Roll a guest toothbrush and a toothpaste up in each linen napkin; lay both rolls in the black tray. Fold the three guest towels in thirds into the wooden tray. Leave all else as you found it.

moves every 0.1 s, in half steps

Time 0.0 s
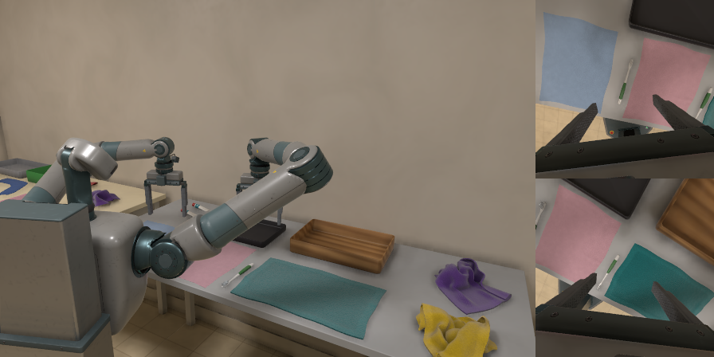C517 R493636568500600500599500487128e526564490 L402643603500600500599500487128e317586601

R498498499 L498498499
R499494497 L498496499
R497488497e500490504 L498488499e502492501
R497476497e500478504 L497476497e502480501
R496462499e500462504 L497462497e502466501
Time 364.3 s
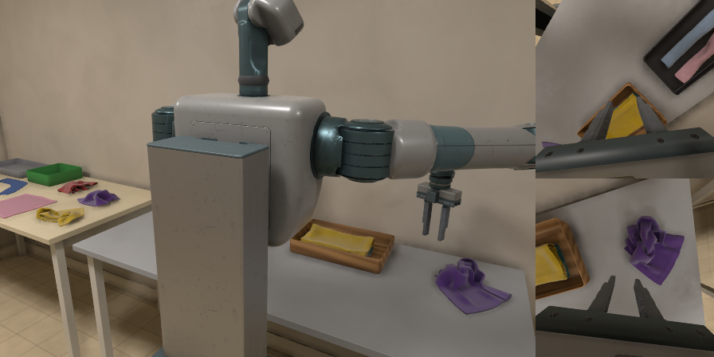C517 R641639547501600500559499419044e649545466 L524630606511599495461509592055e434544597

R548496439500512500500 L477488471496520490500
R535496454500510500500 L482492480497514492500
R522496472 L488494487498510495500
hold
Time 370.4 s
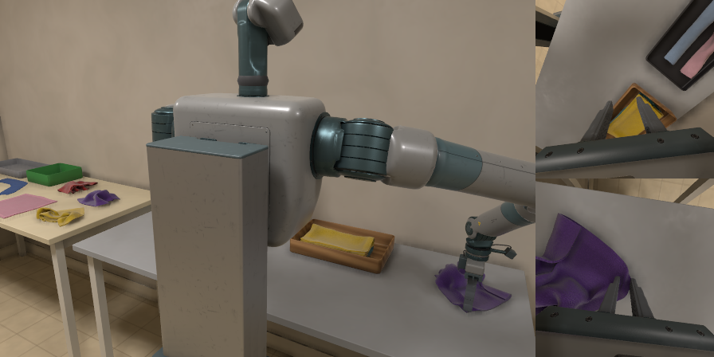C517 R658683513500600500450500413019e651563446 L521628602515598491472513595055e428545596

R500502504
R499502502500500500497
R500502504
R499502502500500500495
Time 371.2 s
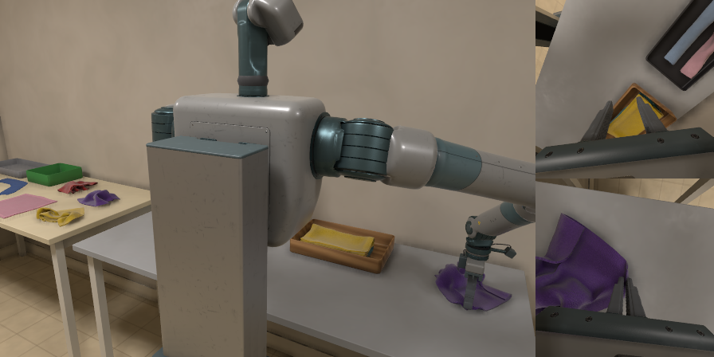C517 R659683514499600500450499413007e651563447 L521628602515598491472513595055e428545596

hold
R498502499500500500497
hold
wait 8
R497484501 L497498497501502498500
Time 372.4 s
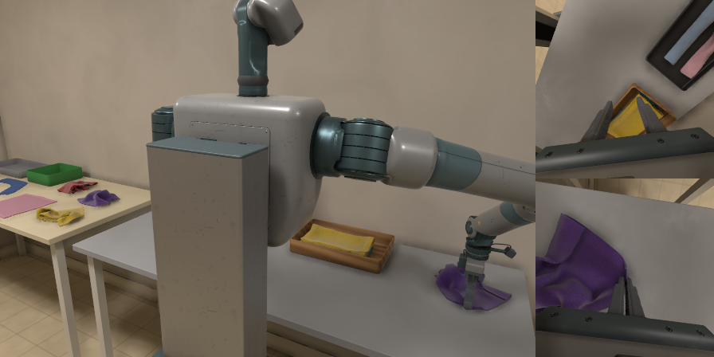C517 R659683514499600500450499413005e651564447 L521628602515598491472513595055e428545596

R497462501 L495498491500504496500
R497428503 L493498486499510491500
R495398502 L488498480496514488500
R494380504e511444477 L485498477497516486500
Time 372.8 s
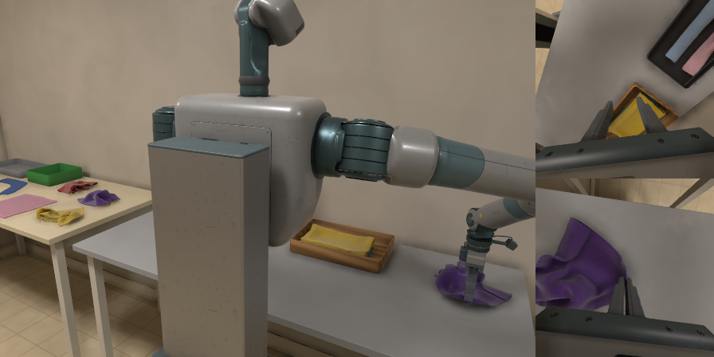C517 R659675515500600500450500413005e652559444 L521628600518598490476514596055e425546595

R492374503e510440474 L484498476496516483500
R492380503 L486500475496516483500
R490388504 L488500476497516481500
R488394504 L491500475497518481500e459512490
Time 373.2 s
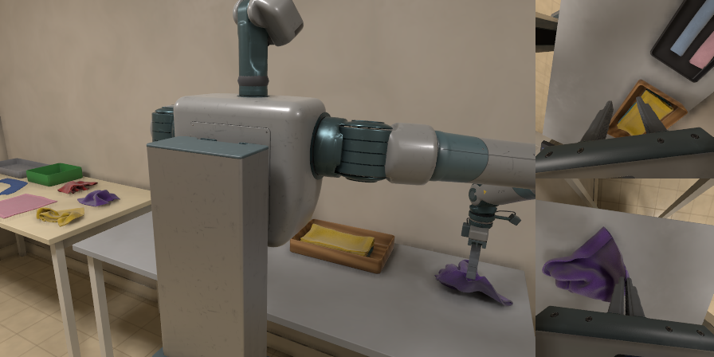C517 R658655516500600500450500413005e653550439 L519628597526596486486518597055e418548594

R485396505 L489500474497518480500
R483396504 L489500472495518479500
R481396503 L488498471495518479500
R479396505 L489498472496516477500
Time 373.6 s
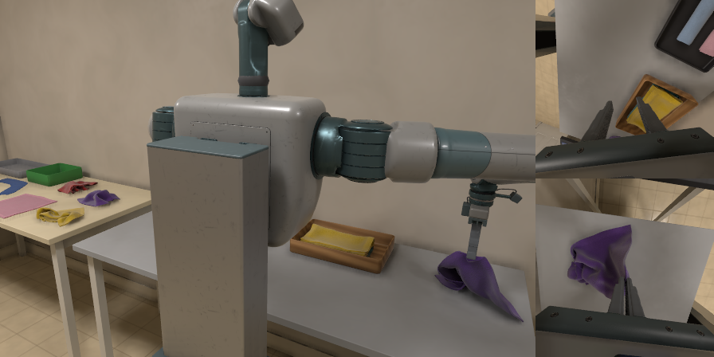C517 R656639516500600500450500413005e654544435 L517628593535592482498520598055e410550592

R479396505 L488498471497516475500
R477398504e500462500 L489498472497516475500e469518486
R474400505 L489498474497516475500e458526481
R474402505 L489498472498516473500e461528480
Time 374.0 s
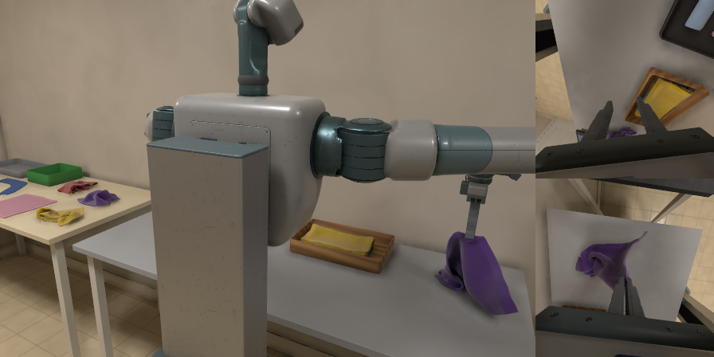C517 R652623517500600500450500413005e654538434 L516628588545586476510521597055e403553589

R474406505 L488500471498516473500
R472406506 L489498472497514475500
R469408507 L491498473497512475500
R467408506 L491500473499512476500
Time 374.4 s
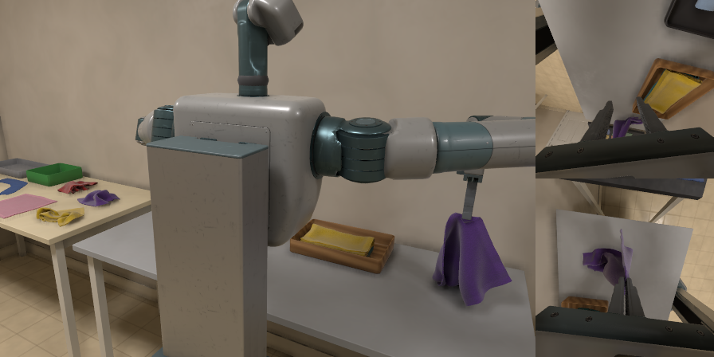C517 R648608519500600500450500413005e654533434 L514628584554579471521521596055e396558585

R466410504500498500500 L491500473499512476500
R462408502e496462516 L491500473498510478500
R458408498 L491502473498510478500
R452406496500498500500 L493502474498510478500
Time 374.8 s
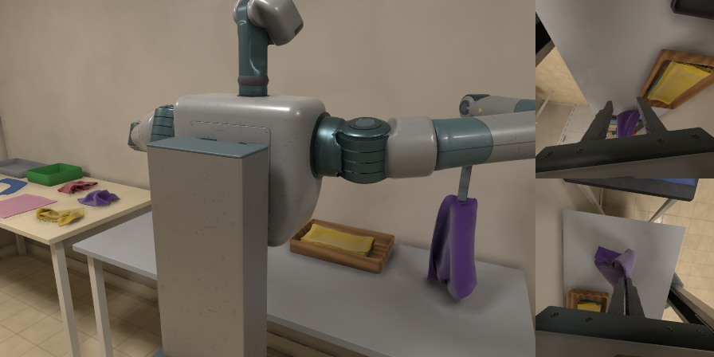C517 R643593519500600500451500413005e653528435 L513629580562571467529518594055e391562582

R448406495 L493502474499508476500
R444408495500496500500 L496502473499508476500
R440412494 L496502473499508476500
R438416493 L498504473498508478500
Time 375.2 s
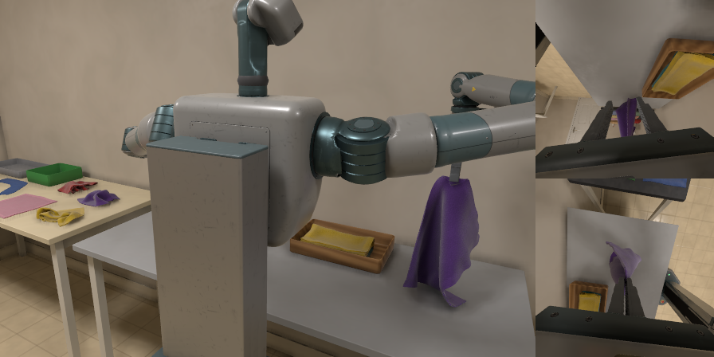C517 R634579519500600500452500412005e652523436 L513629576569562463536514592055e386566578

R436422492e491458522 L497504475500506478500
R435428496499498502500 L499504476500506478500
R432434497 L499504476499506480500
R432444499499496502500 L499504476497504480500
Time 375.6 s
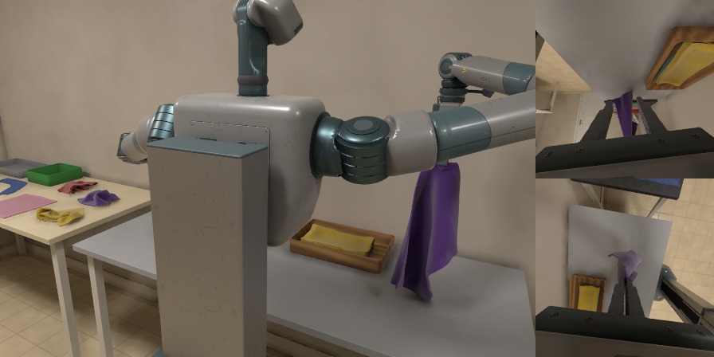C517 R624567518500600500453500412005e651516439 L512630572574554461541510591055e384571575

R431452501 L500504478497504480500
R426462503 L501504477497504481500
R419468509500500500500 L503504477497504481500
R411472514e481458555 L506506474497502481500
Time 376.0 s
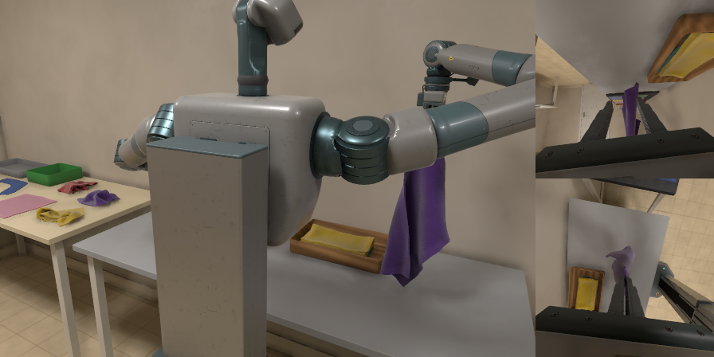C517 R613560519500600500454500411005e649511445 L513631569579545458544507590055e382576572

R400474519 L508506475497502481500
R391476521 L510506474497502480500
R383476525 L510506474497502480500
R382480526 L512508475497502481500
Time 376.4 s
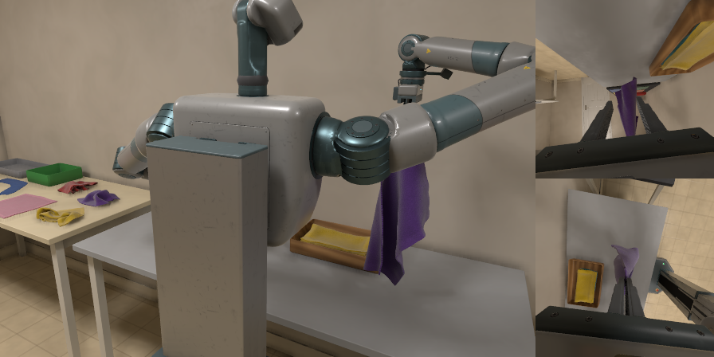C517 R596557523500600499453500412005e645504455 L514632565583535456545504589055e382582569

R384480527e457454586 L512508475497500481500
R388482527e454456583 L514506475496500483500
R395484525e452458578 L514504475496500483500
R406486521 L513504479497502486500
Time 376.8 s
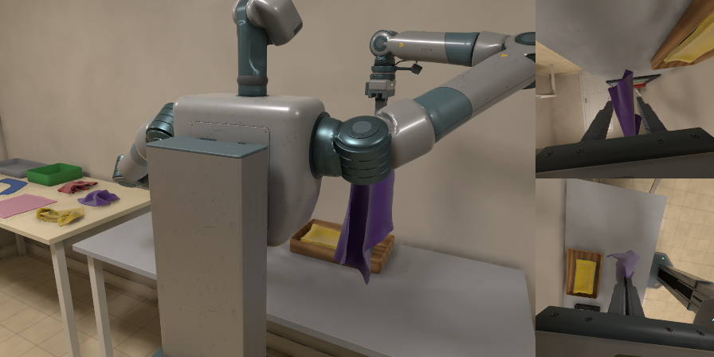C517 R578554527500600499453500412005e638496469 L517634562585526455546501589055e382588566

R420490518 L509504482498502488500e511524494
R439492513 L508504486
R458494509 L506502490500500496500
hold
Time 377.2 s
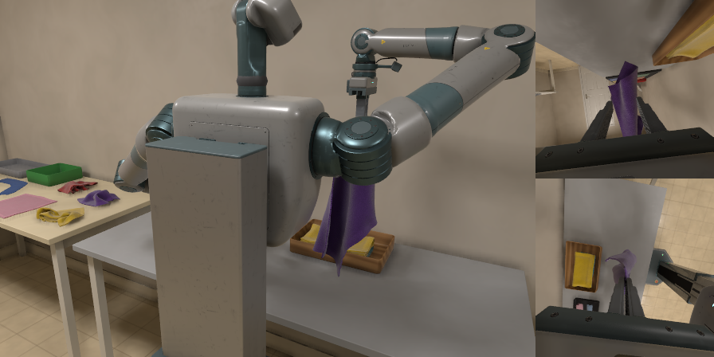C517 R567553530500600499453499412005e632492477 L518635560586521454547500588055e384592565

R489496500
L501498496
hold
hold
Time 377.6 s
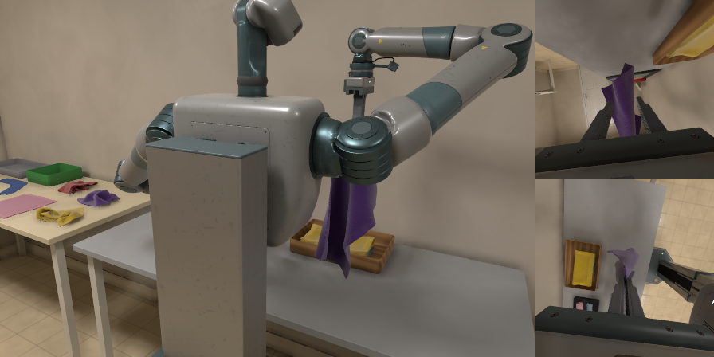C517 R565552531500600500453499412005e632492478 L518635559587521454547500588055e384592564

hold
hold
hold
R502500494 L501498496
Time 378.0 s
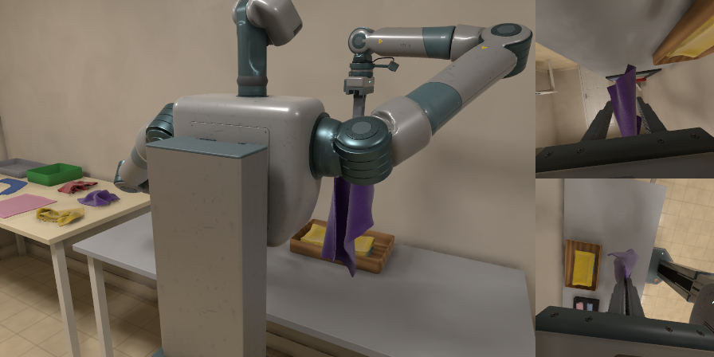C517 R565552531500600500453499412005e632492478 L518635559587521454547500588055e384592564

hold
hold
hold
hold
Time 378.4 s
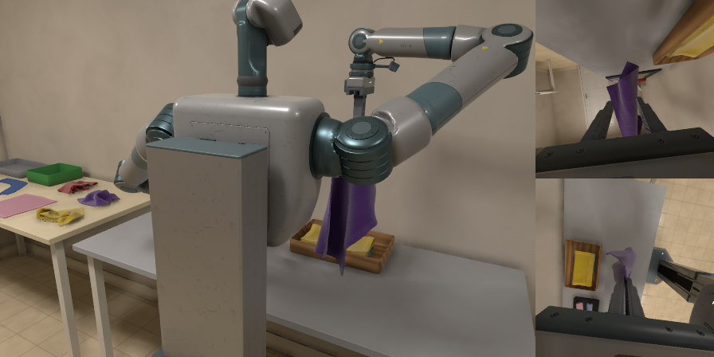C517 R566553531500600500453499412005e632492478 L518635559587521454547500588055e384592565

hold
hold
hold
hold
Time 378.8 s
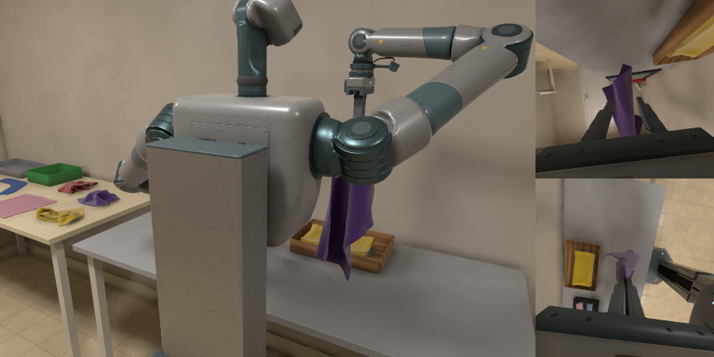C517 R566553531500600500453499412005e632492478 L518635559587521454547500588055e384592565

hold
hold
hold
hold
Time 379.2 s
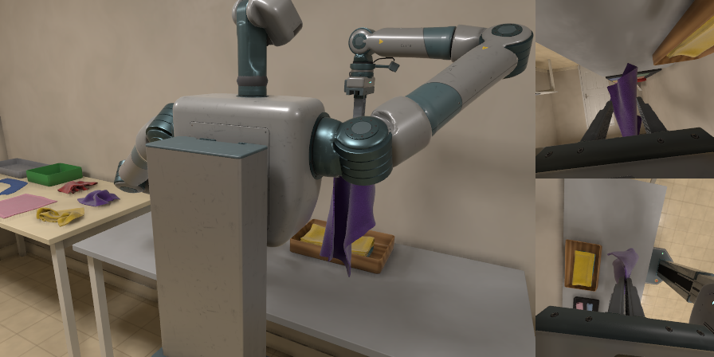C517 R566553531500600500453499412005e632492478 L518635559587521454547500588055e384592565

hold
hold
hold
hold
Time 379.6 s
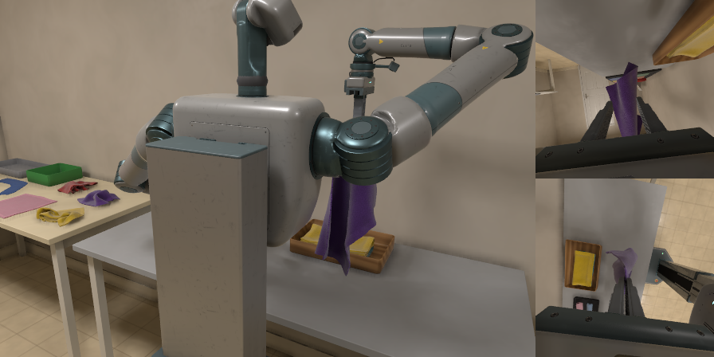C517 R566553531500600500453499412005e632492478 L518635559587521454547500588055e384592565

hold
hold
hold
hold
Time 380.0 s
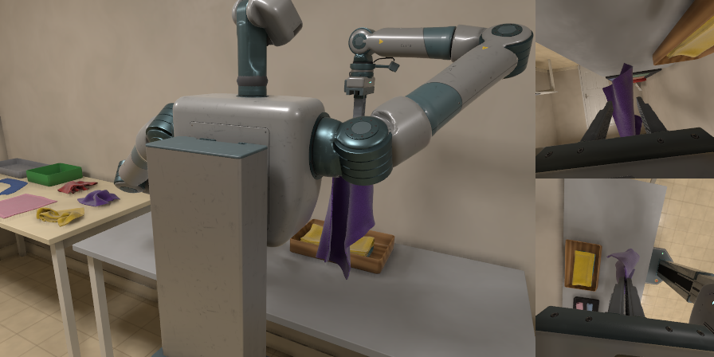C517 R566553531500600500453499412005e632492478 L518635559587521454547500588055e384592565

hold
hold
hold
hold
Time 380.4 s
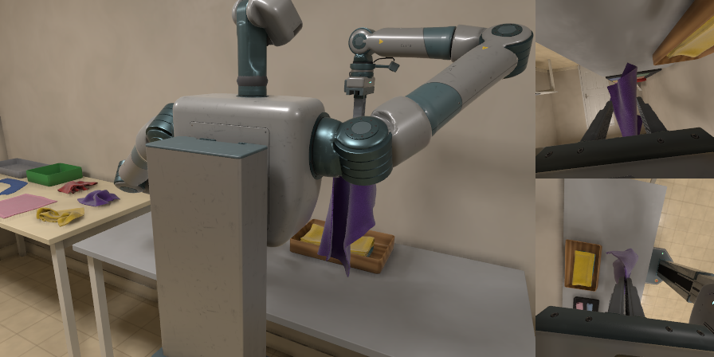C517 R566553531500600500453499412005e632492478 L518635559587521454547500588055e384592565

hold
hold
hold
hold
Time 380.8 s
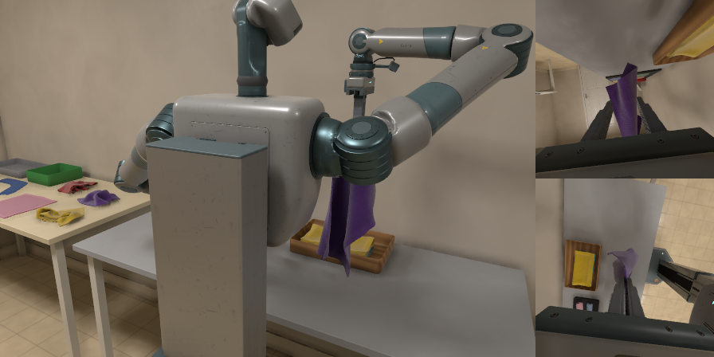C517 R566553531500600500453499412005e632492478 L518635559587521454547500588055e384592565

hold
hold
hold
hold
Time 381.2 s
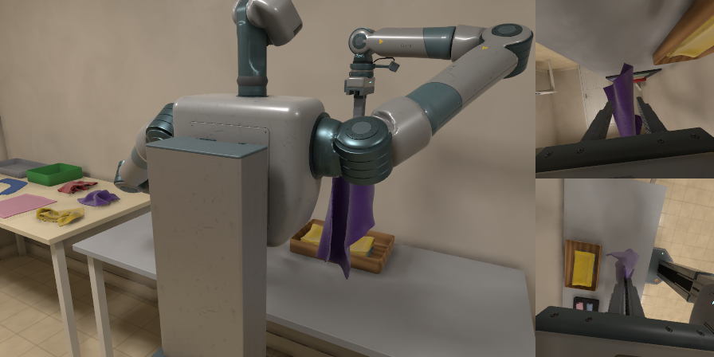C517 R566553531500600500453499412005e632492478 L518635559587521454547500588055e384592565

hold
hold
hold
hold
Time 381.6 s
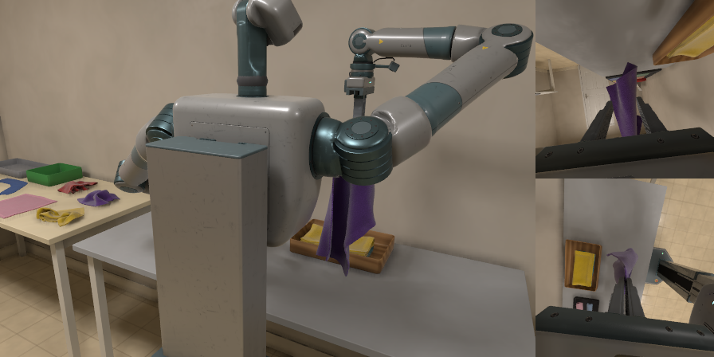C517 R566553531500600500453499412005e632492478 L518635559587521454547500588055e384592565

hold
hold
hold
hold
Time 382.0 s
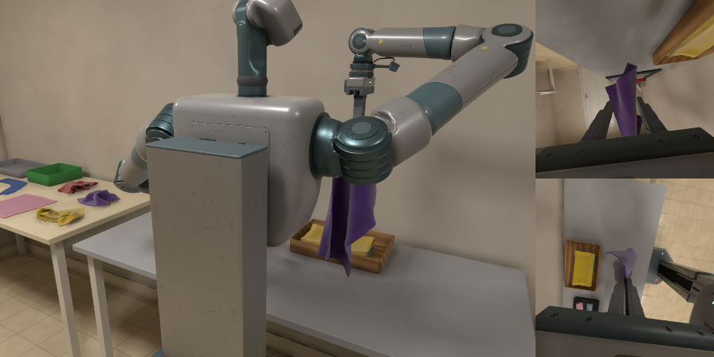C517 R566553531500600500453499412005e632492478 L518635559587521454547500588055e384592565

hold
hold
hold
hold
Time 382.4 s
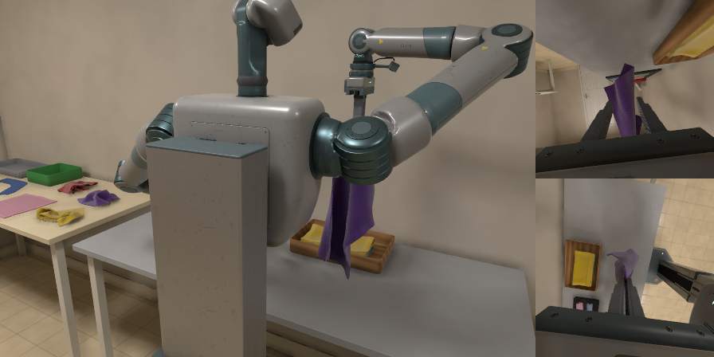C517 R566553531500600500453499412005e632492478 L518635559587521454547500588055e384592565

hold
hold
hold
hold
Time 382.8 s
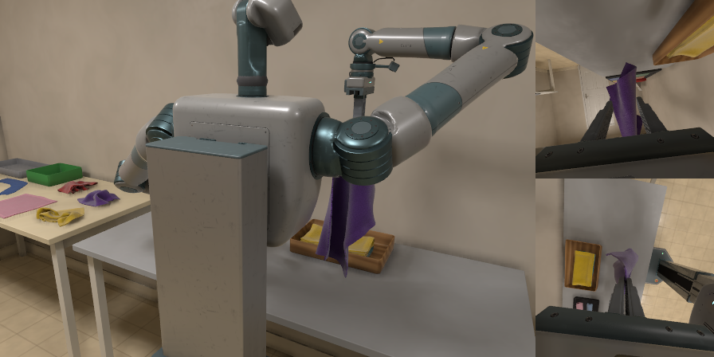C517 R566553531500600500453499412005e632492478 L518635559587521454547500588055e384592565

hold
hold
hold
hold
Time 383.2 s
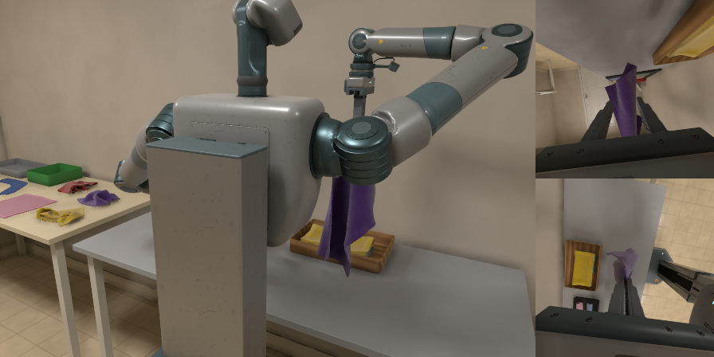C517 R566553531500600500453499412005e632492478 L518635559587521454547500588055e384592565

hold
hold
hold
hold
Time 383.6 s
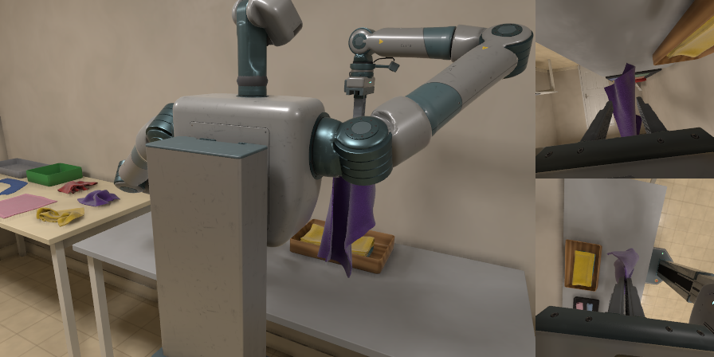C517 R566553531500600500453499412005e632492478 L518635559587521454547500588055e384592565

hold
hold
hold
hold
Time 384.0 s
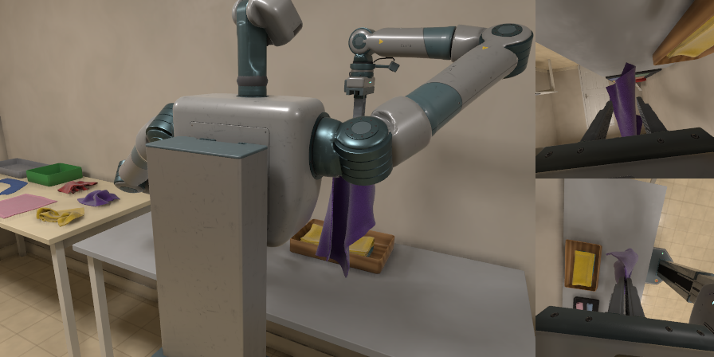C517 R566553531500600500453499412005e632492478 L518635559587521454547500588055e384592565

hold
hold
hold
hold
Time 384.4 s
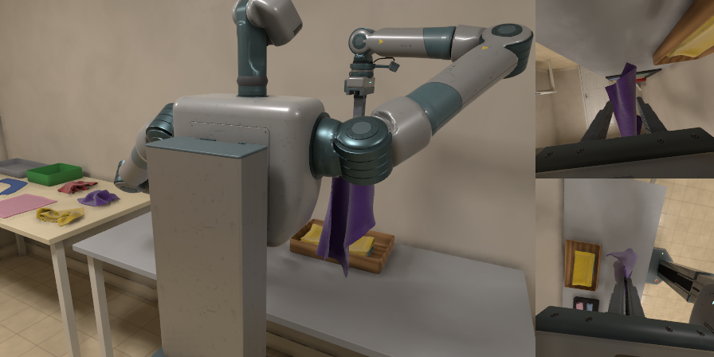C517 R566553531500600500453499412005e632492478 L518635559587521454547500588055e384592565

hold
hold
hold
hold
